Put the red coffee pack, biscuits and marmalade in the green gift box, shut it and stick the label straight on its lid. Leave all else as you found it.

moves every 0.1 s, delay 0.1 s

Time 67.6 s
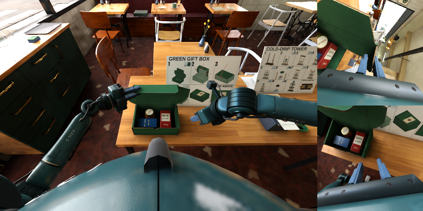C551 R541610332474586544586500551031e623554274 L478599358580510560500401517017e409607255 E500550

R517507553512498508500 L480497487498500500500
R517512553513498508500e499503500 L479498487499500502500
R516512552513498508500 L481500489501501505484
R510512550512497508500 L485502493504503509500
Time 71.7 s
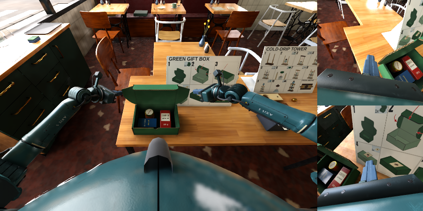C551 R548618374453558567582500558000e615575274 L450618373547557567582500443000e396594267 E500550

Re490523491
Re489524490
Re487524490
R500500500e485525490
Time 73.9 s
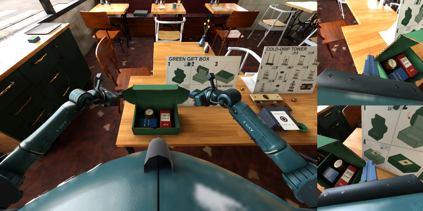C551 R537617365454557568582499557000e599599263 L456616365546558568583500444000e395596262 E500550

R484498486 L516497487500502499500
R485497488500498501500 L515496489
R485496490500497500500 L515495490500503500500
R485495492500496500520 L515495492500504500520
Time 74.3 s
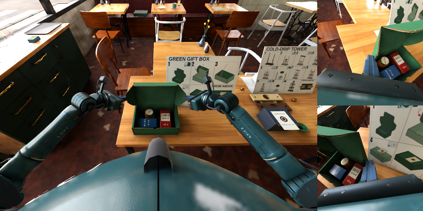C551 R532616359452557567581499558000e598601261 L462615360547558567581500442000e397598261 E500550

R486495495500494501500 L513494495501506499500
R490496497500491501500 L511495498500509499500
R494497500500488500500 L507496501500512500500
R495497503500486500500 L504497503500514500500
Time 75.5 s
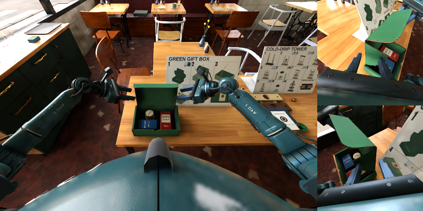C551 R524611362425557533534490593056e599590278 L469609362575557533534509406056e397588278 E500550

R494498503505482499500 L506497504505518501500
R493499503505482499500 L507498503505518501500
R493499502505482499500 L507499502505518501500
R494499502505482499500 L507499501505518501500
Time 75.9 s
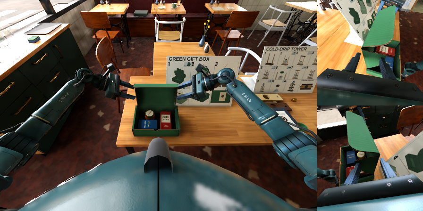C551 R522610364419557516507483598056e594587286 L471608364581557516507517402056e403586286 E500550

R494502497506484499500 L506502496506516501500
R495504491507486499500 L505504491507514501500
R495507485509488500500 L504507486508512500500
R496510482510490500500 L504509483509510500500
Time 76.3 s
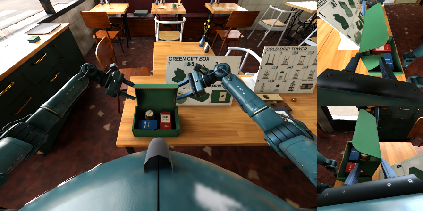C551 R520610362418558502484474595056e591586289 L473609361582557502484526405056e405585289 E500550

R497513481509492499500 L503512481510508500500
R497513482509492499500 L503513482510507500500
R497515483510493500500e502511486 L503514484509507500500e498511487
R497516485509493500500 L503515485509507500500
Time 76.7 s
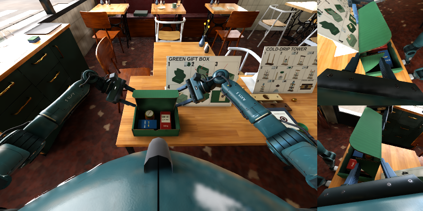C551 R519615354418558500472460587056e593590283 L475614354582557501473540412056e403589283 E500550

R497517486509493500500 L503516486509507500500
R498518487509493500500 L502517488509507500500
R498518489509494500500 L503518490509507500500
R498518491508494500500 L503518491509506500500
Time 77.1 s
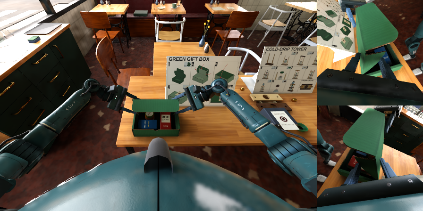C551 R518623348418557500464448578056e594594278 L476621348582557500464551422056e403593278 E500550

R498515493507495500500 L502515493507505500500
R498510495505497500500 L501510495504503500500
R498505498502498499500 L501505497502501501500
R499502499 L501502499
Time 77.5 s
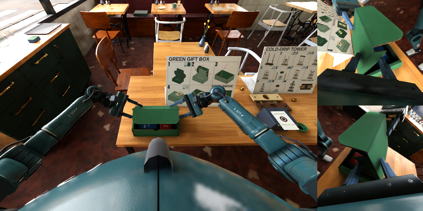C551 R517628345418557501460441570056e594595276 L476626346582557500460558429056e403594276 E500550

R499501500
hold
L501500500500500500514
L499499500
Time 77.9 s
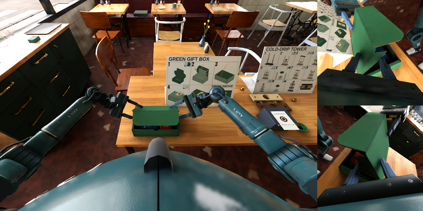C551 R517628345418558500459442570056e594595276 L476626345582558500459558430056e403594276 E500550

L496496500
L489491500
L483486501
L482485501499499501500
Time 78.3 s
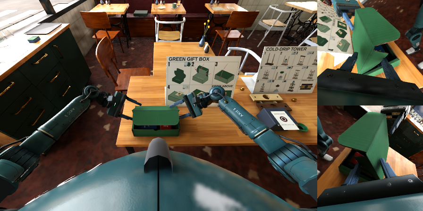C551 R517628346418558500459442570056e594595277 L472623345582558500459558430070e400593275 E500550

R500501500500500500500 L484486500498498503526
L490488499496496507500
L494491499494493511500
L498494498493492513500
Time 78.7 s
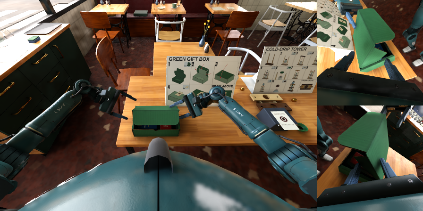C551 R517628346418558500459442570056e594595277 L467618345576565502459550424096e395588276 E500550

L500495498492491513500
L500495498492491514500
L500495497492491514500
L500495497492491514500
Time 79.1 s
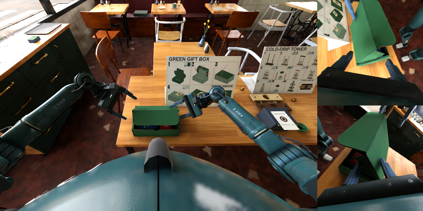C551 R517628346418558500459442570056e594595277 L467616344561580503461532414096e394584280 E500550

L500494497492492514500
L500494497492492514500
L502494497492491514500
L506495497492491514500
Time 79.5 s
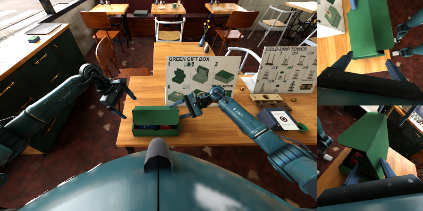C551 R517628346418558500459442570056e594595277 L468614342543590499468514406096e398580286 E500550

L510495497493492514500
L516496497492492514500
L522497498492491514500
L529497499492491514500
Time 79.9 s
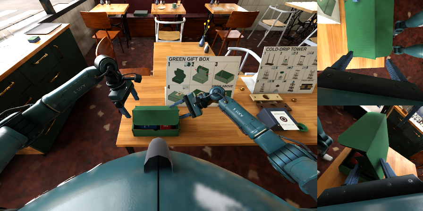C551 R517628346418558500459442570056e594595277 L474612341524597492479497402096e408578296 E500550

L534497499492492514500e538483529
L535498499493492514500e538475529
L534498500494492513500e539473525
L527498499495494510500e534478518
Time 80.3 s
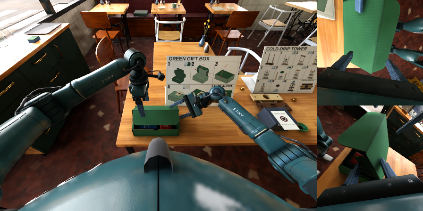C551 R517628345418558500459442570056e594595277 L489611341505598483494484402096e425568308 E500550

L519499499496496506500e524485510
L509500500498497503500e512492505
hold
hold
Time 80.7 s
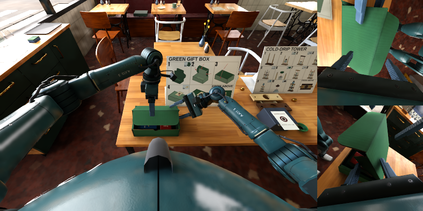C551 R517628346418558500459442570056e594595277 L494611340499598480499480402096e432564311 E500550

L500499500
L500500500500501500503
L500503499
L501507498499500500500
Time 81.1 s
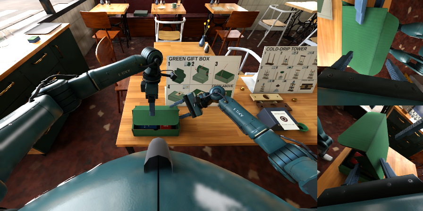C551 R517628346418558500459442570056e594595277 L494611340499598480498480402099e432564311 E500550

L501514497
L502520495499499500504
L501522495501499500500
R499500500500500500514 L501520496504499499500
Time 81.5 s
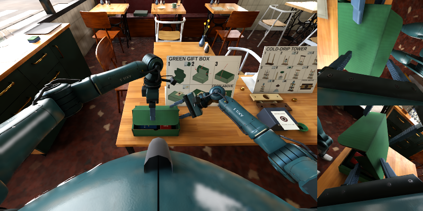C551 R517628345418558500459442570056e594595276 L494618338500598479500479402103e432568309 E500550

R502498500 L500517498506500500500
R505495500 L500515499507500500500
R511490500 L500512502506500500500
R516486501 L500511504504500500489
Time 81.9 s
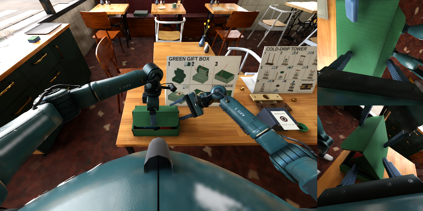C551 R520626345418558500459442570071e596594276 L495624338500599488500488401103e429570308 E500550

R519484501499502500500 L499508505503500500500
R519486500498505500500 L499506505504500500478
R516490499496509499500 L499505503504500500500
R513493500494513499500 L500505502504500500500
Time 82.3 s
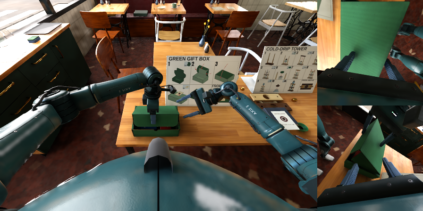C551 R527620345419558504464444575070e602591273 L494626340501600495500495400081e428571307 E500550

R512494500492516499500 L500505502504500501500
R512496500492517498500 L500504503505500501500
R512496500492517498500 L500505503505500500500
R511496500492517499500 L500505502506500500500
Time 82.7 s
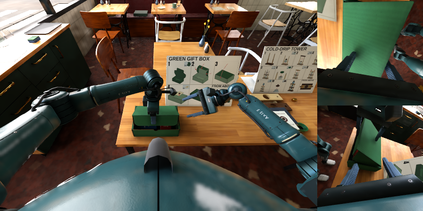C551 R532618345423561517483454587070e608589268 L495628341500600502500502400081e427571307 E500550

R511496500492517499500 L499507500507500500500
R512497500492517498500 L499508499508500500500
R512496500492517498500 L499509498507500500500
R512496499492517499500 L499508498505500500500
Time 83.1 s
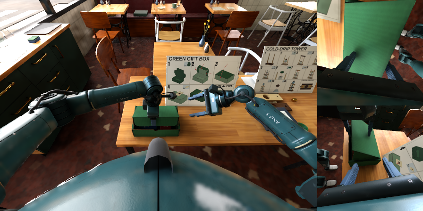C551 R537616345430565528505465594070e613586263 L495630341501599513500513401081e425573306 E500550

R512497499492517499500e507496491 L500507498501500500500
R512497499492517499500 L499506497498500501523
R513497500492517498500 L499506496496500501500
R513496500492517498500 L499506495495500500500
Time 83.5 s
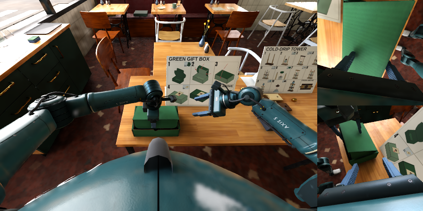C551 R543614345439570537529476593070e616584260 L495632339500599514500514401094e425574305 E500550

R513496499492517498500 L500505494494500500500
R513497498492517499500 L500504494494500500505
R513497498492517499500 L500506493494500501500
R513497498492517498500 L499508494495500501500
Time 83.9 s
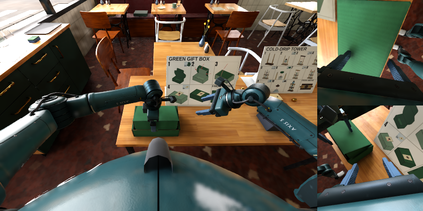C551 R548613344451576542551486585070e618582259 L495633338500600508500508400109e425574305 E500550

R513496498492517498500 L499509494
R513496498492517499500 L499510494
R513497498492517499500 L500511495498500500500
R513497498492517498500 L500511496
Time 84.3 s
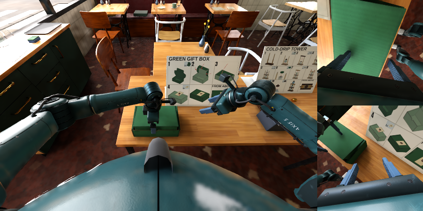C551 R554611343463582544571494571070e619581259 L495636336500600506500506400108e425576304 E500550

R513496498493517498500 L500508497
R512496497493516498500 L500506497
R509497497494513499500
R506498499496508499500
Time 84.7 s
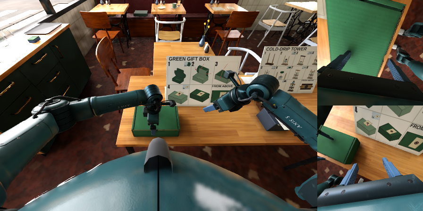C551 R559610341475587542585499553070e618581261 L495638336500600506500506400108e426576304 E500550

R503499500498504500500 L500503498
hold
hold
L500498498
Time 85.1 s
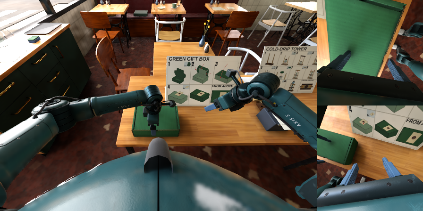C551 R560609341477588541587500550070e618580261 L495638336500600506500506400108e426577304 E500550

L500492498
L500481500
L499473500500499499500
L495473498500495498500
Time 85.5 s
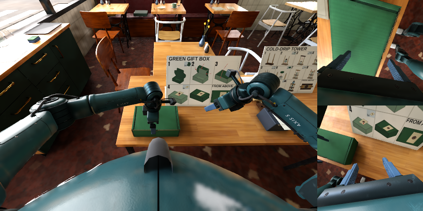C551 R560609341476588541587500550070e618580261 L494631335501600505500505400108e424574305 E500550

L490477496501491497500
L486483494502487495500e478501492
L483488492503485494500e474505487
L481491491503483494500
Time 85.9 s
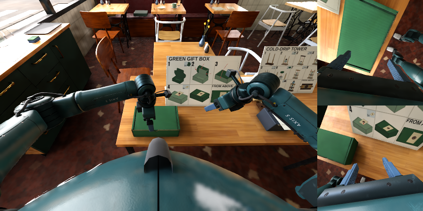C551 R560609341476588541587500550070e618580261 L489623333506599509518507402108e415574302 E500550

L481491491503483493500
L480491491503483493500
L480491491503482493500
L480491491503482493500
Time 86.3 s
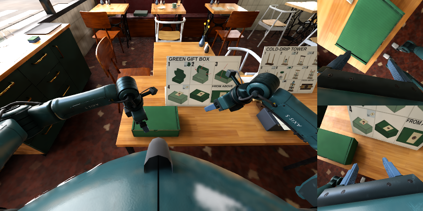C551 R560610341476588541587500550070e618580261 L480619329514598516544509411108e403575295 E500550

L480491492502483494500
L480491492502483494500
L480490492503483493500
L479490491503482493500
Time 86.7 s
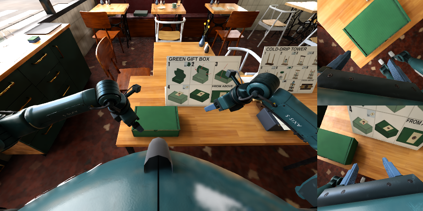C551 R560610341476588541587500550070e618581261 L472615325518595524566506425108e392574286 E500550

L479491491503483494500
L481491492503484494500
L482491493503484494500
L486493494502488495500
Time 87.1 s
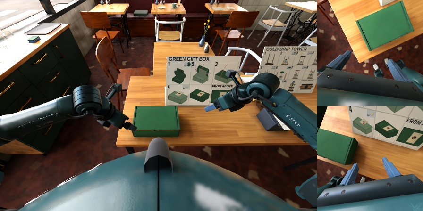C551 R560610341476588541587500550070e618580261 L463611322520592533583502444108e383572276 E500550

L491496496501493497500
L496499499501497499500
L499500500
hold
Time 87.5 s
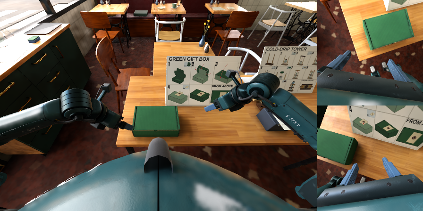C551 R560610341476588541587500550070e618580261 L461610321520591536587500450108e381570273 E500550

hold
R505500499500502501460
R510501497501504503500
R519502495501508507500e512494476
R526504493502511511500
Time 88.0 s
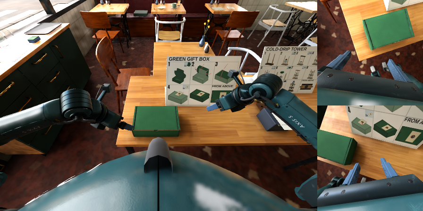C551 R563610340475587543589502546052e621579256 L461610321520591535586500450108e381570273 E500550

R530504492502513512500
R531504492502513513500
R531503493503513513500
R532503493503513512500
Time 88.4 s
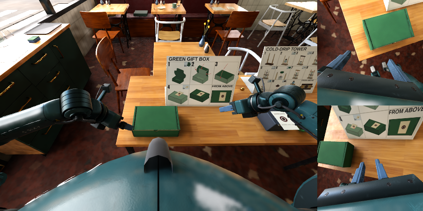C551 R576612337468580551594519529030e628570240 L461610321521591535586500450108e381570274 E500550

R532503493502513513500
R532504493502513513500
R533504492502514512500
R533504492502514512500
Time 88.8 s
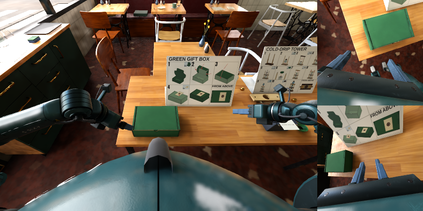C551 R590613334465572560593536511030e628569226 L461610321521591535586500450108e381570273 E500550

R534504492502514513500
R534504492502514513500
R534504492502514513500
R534504492503513512500
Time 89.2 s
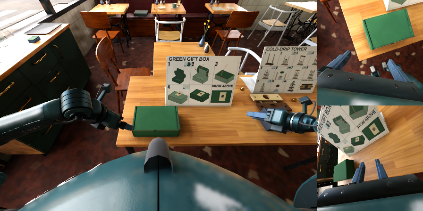C551 R605614330466563570585553494030e621577216 L461610321521591535586500450108e381570274 E500550

R535504492503513512500
R535503492502514513500
R535503492502514513500
R534503492502514513500
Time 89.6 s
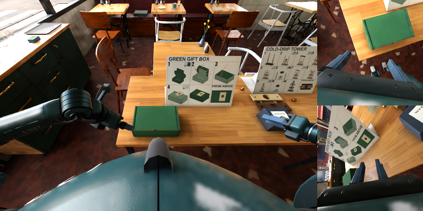C551 R620616327470554579570569480030e615583211 L461610321520591535586500450108e381570274 E500550

R535503493502514513500
R536503492503514512500
R536504492503514512500
R535504492502514513500
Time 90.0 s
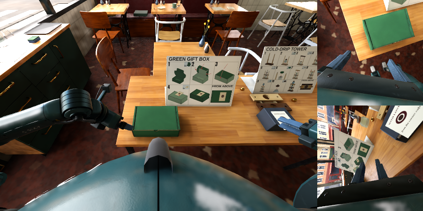C551 R635618323477545586551581471030e611587210 L461610321520591535586500450108e381570274 E500550

R535503492502514513500
R535503492503514512500
R536504491503514512500
R536504491502513513500
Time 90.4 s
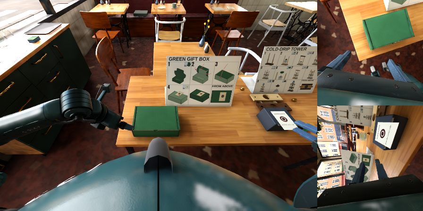C551 R650619319487538591528590466030e610590211 L461610321520591535586500450108e381570274 E500550

R535503492502513513500
R532503492502512511500
R524503494502510508500
R515502496501506505500
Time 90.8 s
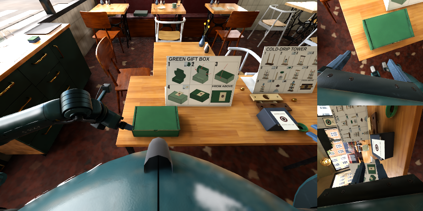C551 R664621316498534594505594466030e610590214 L461610321520591535586500450108e381570274 E500550

R507501498500503503500
hold
hold
hold
